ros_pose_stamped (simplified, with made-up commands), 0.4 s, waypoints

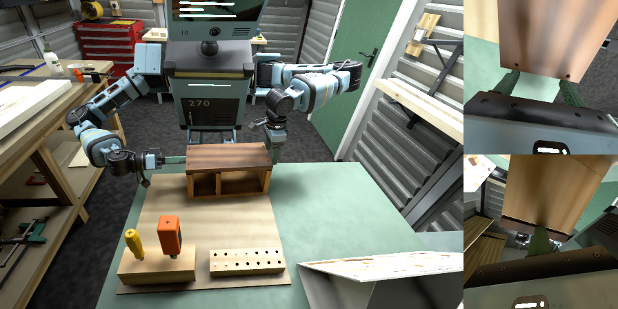R 433 -97 947, -17 98 -8, -81 -19 -55, 0. L 419 225 958, 0 3 -100, -100 -5 0, 80. Base. Camera 1045 13 1461, -78 8 -63, 7 100 4
right_pose: {position: {x: 0.4325, y: -0.0972, z: 0.9474}, orientation: {x: -0.677, y: 0.290, z: 0.370, w: 0.567}}
right_gripper: {position: 0.0000}
left_pose: {position: {x: 0.4187, y: 0.2246, z: 0.9581}, orientation: {x: -0.725, y: 0.688, z: 0.011, w: 0.010}}
left_gripper: {position: 0.0796}
base: {forward: 0.0000, left: 0.0000, turn_left: 0.000}

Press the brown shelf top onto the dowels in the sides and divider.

right_pose: {position: {x: 0.4301, y: -0.1008, z: 0.9446}, orientation: {x: -0.684, y: 0.289, z: 0.367, w: 0.560}}
right_gripper: {position: 0.0001}
left_pose: {position: {x: 0.4179, y: 0.2270, z: 0.9547}, orientation: {x: -0.720, y: 0.694, z: 0.002, w: 0.001}}
base: {forward: -0.0001, left: 0.0000, turn_left: 0.000}
